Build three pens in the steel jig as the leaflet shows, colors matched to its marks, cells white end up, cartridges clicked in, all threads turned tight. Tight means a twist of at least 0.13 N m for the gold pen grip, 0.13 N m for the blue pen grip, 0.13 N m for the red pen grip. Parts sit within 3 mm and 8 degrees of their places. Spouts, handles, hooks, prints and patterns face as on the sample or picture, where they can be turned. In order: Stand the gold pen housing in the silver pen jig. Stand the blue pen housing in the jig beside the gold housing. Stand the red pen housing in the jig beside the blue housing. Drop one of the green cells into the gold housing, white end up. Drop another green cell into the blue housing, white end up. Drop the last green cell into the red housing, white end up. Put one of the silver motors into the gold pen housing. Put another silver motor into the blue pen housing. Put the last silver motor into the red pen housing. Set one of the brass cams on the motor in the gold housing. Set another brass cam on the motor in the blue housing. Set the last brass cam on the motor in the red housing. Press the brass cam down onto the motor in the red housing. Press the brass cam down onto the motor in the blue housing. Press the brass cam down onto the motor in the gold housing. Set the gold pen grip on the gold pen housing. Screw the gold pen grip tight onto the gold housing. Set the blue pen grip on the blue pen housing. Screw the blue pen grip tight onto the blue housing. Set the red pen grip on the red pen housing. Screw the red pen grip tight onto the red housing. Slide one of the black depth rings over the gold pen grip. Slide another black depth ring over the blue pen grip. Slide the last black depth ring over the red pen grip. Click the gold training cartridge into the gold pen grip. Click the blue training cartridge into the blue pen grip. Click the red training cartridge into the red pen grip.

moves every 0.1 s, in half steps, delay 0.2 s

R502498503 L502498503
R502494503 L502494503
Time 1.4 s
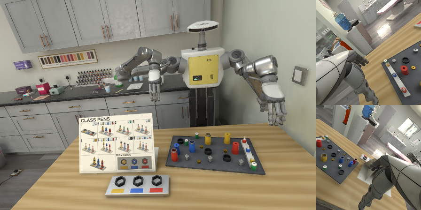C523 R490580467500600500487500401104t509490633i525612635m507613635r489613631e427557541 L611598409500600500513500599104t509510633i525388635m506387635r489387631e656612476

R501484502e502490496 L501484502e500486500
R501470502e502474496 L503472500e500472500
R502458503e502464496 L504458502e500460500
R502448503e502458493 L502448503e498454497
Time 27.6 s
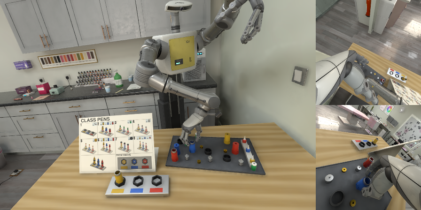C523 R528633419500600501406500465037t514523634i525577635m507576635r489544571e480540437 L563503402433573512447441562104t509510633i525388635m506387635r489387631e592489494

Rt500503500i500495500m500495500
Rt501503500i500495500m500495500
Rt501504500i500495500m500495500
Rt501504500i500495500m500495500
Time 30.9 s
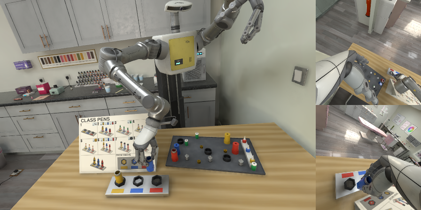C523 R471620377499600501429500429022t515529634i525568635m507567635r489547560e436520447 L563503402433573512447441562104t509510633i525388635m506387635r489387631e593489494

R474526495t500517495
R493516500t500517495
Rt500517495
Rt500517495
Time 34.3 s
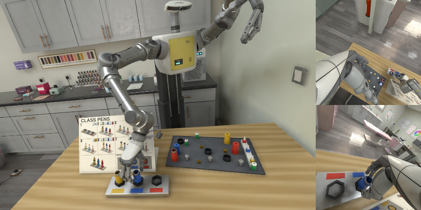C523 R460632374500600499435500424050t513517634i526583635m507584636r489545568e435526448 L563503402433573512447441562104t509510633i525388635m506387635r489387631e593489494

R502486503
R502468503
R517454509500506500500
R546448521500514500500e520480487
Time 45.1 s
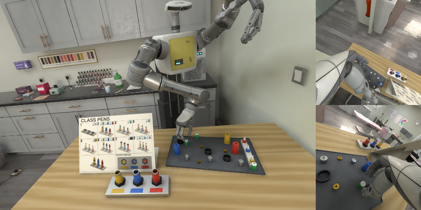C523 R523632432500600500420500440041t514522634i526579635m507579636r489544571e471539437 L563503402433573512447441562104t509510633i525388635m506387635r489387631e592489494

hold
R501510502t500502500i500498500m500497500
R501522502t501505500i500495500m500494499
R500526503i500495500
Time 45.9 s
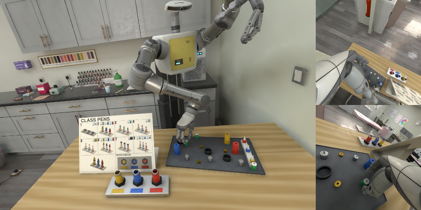C523 R523638432500600500420500440027t515528634i526572635m507571635r489544571e472542438 L563503402433573512447441562104t509510633i525388635m506387635r489387631e592489494

Rt501504500i500495500m500495500
Rt501504500i500495500m500495500
Rt501504500i500494500m500495500
Rt501504500i500494500m500495500
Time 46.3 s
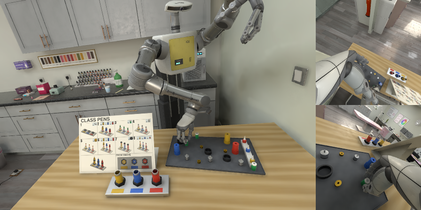C523 R523638432500600500420500440015t516534634i526565636m507564635r489544571e473543438 L563503402433573512447441562104t509510633i525388635m506387635r489387631e592489494

Rt500499500i500494500m500499500
Rt500504499i499498499m500498499
Rt501512497i499497498m500496498r500500498
Rt502517495i498495497m500494497r500500497
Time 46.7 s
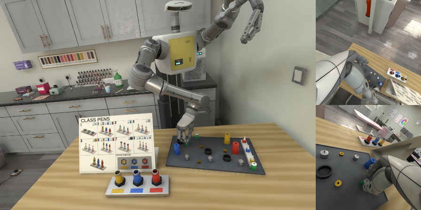C523 R523638432500600500420500440013t516533635i526561636m507562636r489544571e473543438 L563503402433573512447441562104t509510633i525388635m506387635r489387631e592489494

Rt501513496i499495498m500495497r500500497
Rt501512496i499493498m499493497r500500497
R500496503t501512497r500500497
R500486503t501512496r500500497
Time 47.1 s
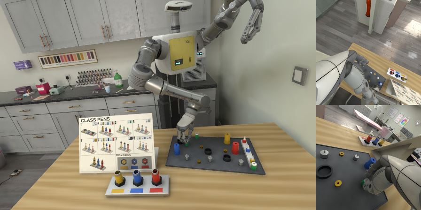C523 R523638432500600500420500440010t516536634i526562635m507562635r489544567e473543438 L563503402433573512447441562104t509510633i525388635m506387635r489387631e592489494

R500474500t501513496m500493497r500501497
R499458496t501514496r500501497
R494448489t501514496i498493497r500501497
R485438466t501514496i498492497r500501497
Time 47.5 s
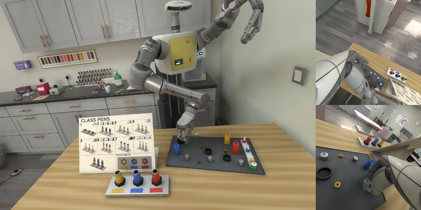C523 R523633431500600500420500440010t516536634i526562636m506562635r489545563e471539437 L563503402433573512447441562104t509510633i525388635m506387635r489387631e592489494

R476436443t501515495
R468448421t501515495m500493497r500501499
R462464411t501516495r500501499
R460478407t501516495
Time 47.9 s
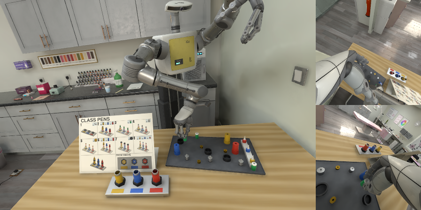C523 R518622420500600500420500440010t516536634i526561635m507562635r489546561e464529437 L563503402433573512447441562104t509510633i525388635m506387635r489387631e592489494

R459486406t501517495i498491497m499492496
R451490409t501517495
R443490415t501517495
R432488424t501517495
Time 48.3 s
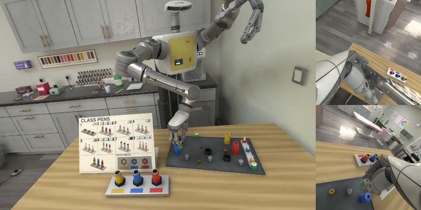C523 R509619400500600501420500440010t516536634i526561635m506562635r489546560e458525438 L563503401433573512447441562104t509510633i525388635m506387635r489387631e592489494

R422488434t501517495
R412488444t501517495
R405488454t501517495
R400490468t501517494
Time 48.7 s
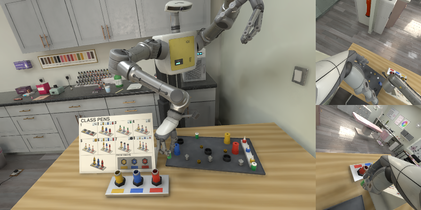C523 R492617384500600501420500440009t516536634i526561635m506562635r489546560e450522441 L563503401433573512447441562104t509510633i525388635m506387635r489387631e592489494

R397490477498498501500t501517494
R396488486t501517494
R396488491t501516495
R394490493t501516495
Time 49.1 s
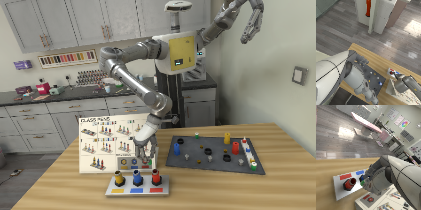C523 R471615378500600500420500440009t516536634i526561636m506562635r489546560e438519446 L563503401433573512447441562104t509510633i525388635m506387635r489387631e593489494

R397492493t501516495
R402498494t501517495
R415506494t501517495
R443516498t501517494
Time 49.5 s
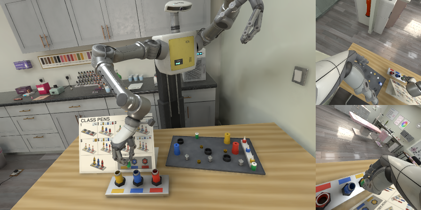C523 R449614376500600500420500440009t516536634i526561636m506562635r489546560e427516453 L563503402433573512447441562104t509510633i525388635m506387635r489387631e593489494

R473522501t501517494
R492514503t501517494m500492497
Rt500516495
Rt500516494
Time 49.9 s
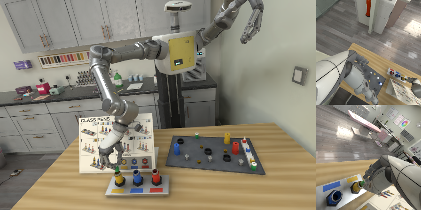C523 R441618375500600500420500440009t516536634i526561636m506562635r489546560e425518454 L563503401433573512447441562104t509510633i525388635m506387635r489387631e593489494

Rt500516494
Rt500516494
Rt500516494
R501498502t500516495
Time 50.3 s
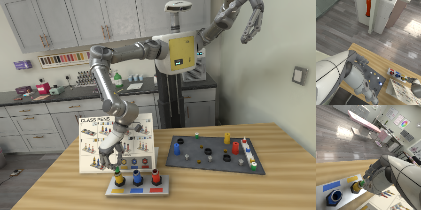C523 R441618376499600500420500440009t516536634i526561636m506562636r489546560e425518454 L563502402433573512447441562104t509510633i525388635m506387635r489387631e593489494

R500502500501500504500t500516495
R500506500t500516495
R501506502t500517495
R501512504501500502500t500517494
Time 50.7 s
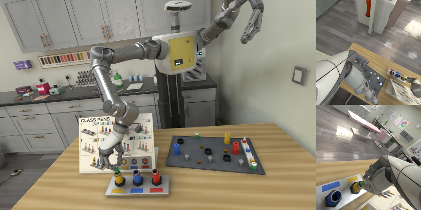C523 R440619375498600501420499440010t516536634i526561635m506562636r489546560e426519453 L563503402433573512447441562104t509510633i525388635m506387635r489387631e593489494

R501520504t500517494
R501524504t500517494
R500520503t500516495m500492496
R501512504t500516495
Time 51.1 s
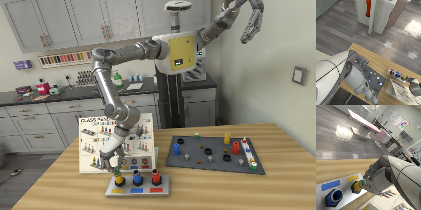C523 R440624375497600501420499440009t516536634i526561636m506562636r489546560e428521452 L563503402433573512447441562104t509510633i525388635m506387635r489387631e593489494

R501504504t500516495
Rt500517494
Rt500517495
Rt500517495
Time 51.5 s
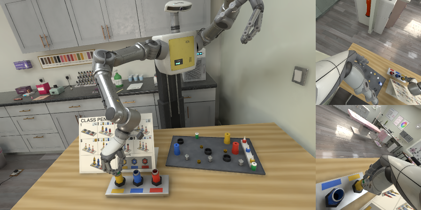C523 R440626375497600501420498440010t516536634i526561635m507562635r489546560e428522452 L563503402433573512447441562104t509510633i525388635m506387635r489387631e593489494

Rt500509497i499495498m500496498
Rt500500499i500500501m500499500
Rt500499500i500501500m500501500
hold
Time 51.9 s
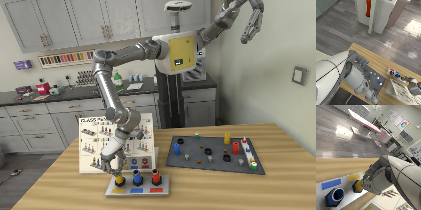C523 R440626375497600501420498440011t516534634i527561636m507562635r489546560e428522452 L563503402433573512447441562104t509510633i525388635m506387635r489387631e593489494

Rt500501500i500501499m500502500
Rt500500499i500502500
Rt499496499i500506500m500506500r500500501
Rt499491500i499511500m500512500r500498505
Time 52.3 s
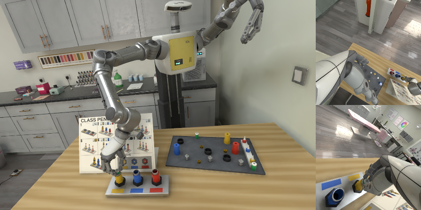C523 R440626375497600501420498440015t516533634i527564636m507564635r489546560e428522452 L563503402433573512447441562104t509510633i525388635m506387635r489387631e593489494

Rt498490500i499512500m500515500r500497507
Rm500509500r500497507
Rt500498500m500503500r500499506
hold
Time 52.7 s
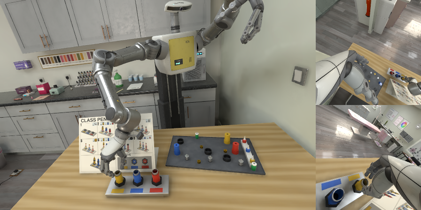C523 R440626375497600501420498440037t514524634i526576636m507578635r489543567e428522452 L563503402433573512447441562104t509510633i525388635m506387635r489387631e593489494

R505488504r500501503
R514474505t500501500
R536468508r500500501e512488489
R568474511500498500500e527494482
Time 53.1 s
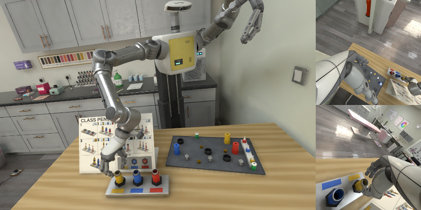C523 R441624375497600501420498440037t514524634i526577636m507577635r489544571e428521452 L563503401433573512447441562104t509510633i525388635m506387635r489387631e593489494

R596486515e538504474
R611496517499496498500e550514470
R616502517
R612502518500496500500
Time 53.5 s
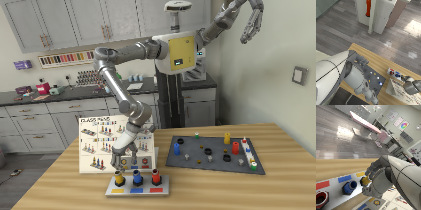C523 R459621377498600501421498438037t514524634i526577636m507577635r489543571e434520448 L563503402433573512447441562104t509510633i525388635m506387635r489387631e593489494

R610502522
R609504531502498499500
R607504539502496499500
R605504549500496500500
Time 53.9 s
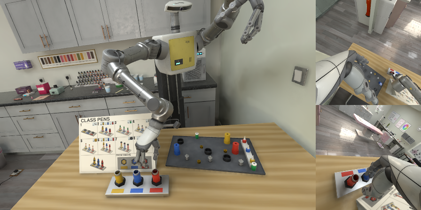C523 R482622381498600501422499437037t514524634i526577636m507577635r489543571e445523442 L563503401433573512447441562104t509510633i525388635m506387635r489387631e592489494

R599504558499496498500
R592504565
R584504574500498500500
R577504582500496500500
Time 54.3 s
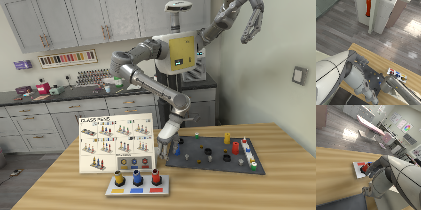C523 R504623393499600500424499435037t514524634i526577636m507577635r489543571e456527439 L563503402433573512447441562104t509510633i525388635m506387635r489387631e592489494

R572504588502496499500
R569504594502496499500
R564504597
R561506600500498500500
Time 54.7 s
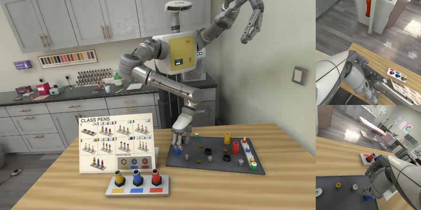C523 R521625413499600500426499433037t514524634i526577636m507577635r489543571e465530437 L563503402433573512447441562104t509510633i525388635m506387635r489387631e592489494

R558506599500496500500
R558506599
R555508596502498499500
R551514590502498499500
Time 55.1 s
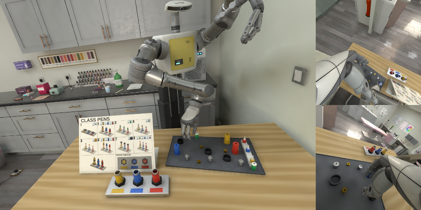C523 R532626431499600499427499431037t514524634i526577636m507577635r489543571e477536436 L563503402433573512447441562104t509510633i525388635m506387635r489387631e592489494

R539522571
R524526545
R511522522
R503510508500498500500
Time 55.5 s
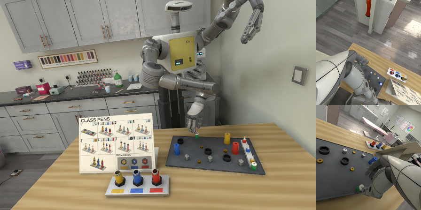C523 R540630445500600500428500431037t514524634i526577636m507577635r489543571e488543437 L563503402433573512447441562104t509510633i525388635m506387635r489387631e592488494

hold
hold
hold
R501510502t500502500i500496500m500497500
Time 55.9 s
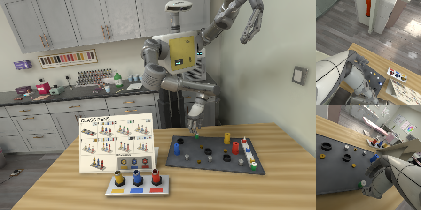C523 R540632446500600500429500430037t514524634i526577636m507577635r489543571e488544438 L563503402433573512447441562104t509510633i525388635m506387635r489387631e592488494

R501522502t501504500i500494500m500495500
R500526503
R500522503t501503500i500494499m500495500
R500514503t500503501i500494500m500495501
R501506504m500495500
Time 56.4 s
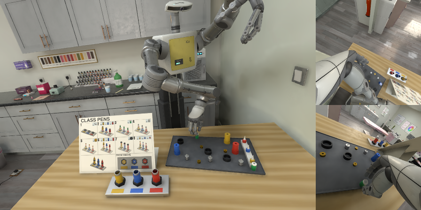C523 R540636446500600500429500430028t515528634i526571636m507573635r489543571e489547438 L563503402433573512447441562104t509510633i525388635m506387635r489387631e592488494

Rt501504500i500496500m500495500
Rt501506500i500494500m500494500
R501498502t501506500m500495500
Rt501505500i500495500m500494500
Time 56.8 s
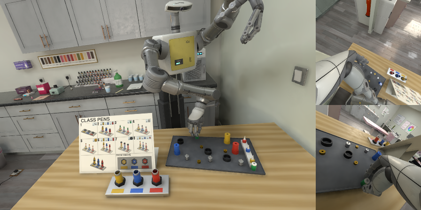C523 R540638446500600500429500430018t515532634i526565635m507566635r489543571e489548439 L563503402433573512447441562104t509510633i525388635m506387635r489387631e592488494

Rt500502499i499498499m500498499
Rt501508497i499495498m499496498r500500499
Rt502515495i498493497m499494496r500500497
Rt502519494i498491497m499492496
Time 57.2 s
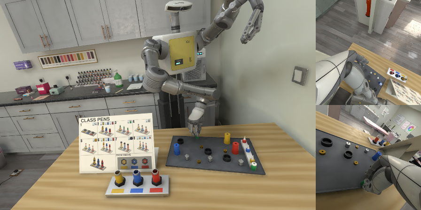C523 R540638446500600500429500430013t516534635i526562636m507563636r489543571e489548439 L563503402433573512447441562104t509510633i525388635m506387635r489387631e592488494

Rt502518495r500500497
Rt501517495m500493497r500500497
Rt501516495r500500497
R500496503t501516495r500500497
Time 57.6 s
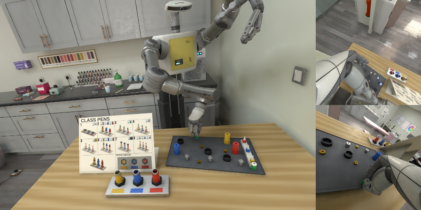C523 R540638446500600500429500430010t516536634i526562636m506562635r489544568e489548439 L563503402433573512447441562104t509510633i525388635m506387635r489387631e592488494

R500486503t501516495r500501497
R497472500t501516495r500501497
R489458488t501516495r500501497
R478450474t501516495
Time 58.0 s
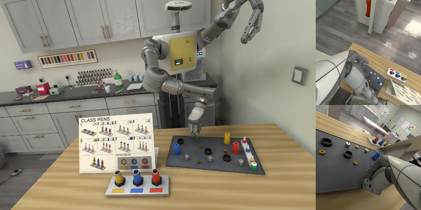C523 R540636446500600500429500430010t516536634i526562636m507562635r489544564e489546438 L563503402433573512447441562104t509510633i525388635m506387635r489387631e592488494

R459450453t501516495r500501498
R442454434t501516495
R431462422t500516495r500502499
R427470417t500516495
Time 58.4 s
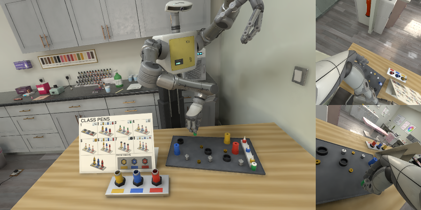C523 R532626436500600500429500430010t516536634i526562636m507562635r489545561e478536436 L563503402432573512447441562104t509510633i525388635m506387635r489387631e592488494

R430476418t500516495
R430476418t500516495
R428476419t500516495
R427478420t500516495
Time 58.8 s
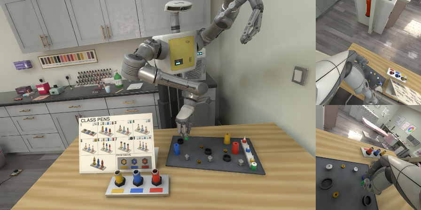C523 R519621420500600500429500430010t516536634i526562636m507562635r489547560e461527437 L562503402433573512447441562104t509510633i525388635m506387635r489387631e592489494

R425478421t500516495
R424476422t500516495
R420476425t500516495
R418478429t500516495
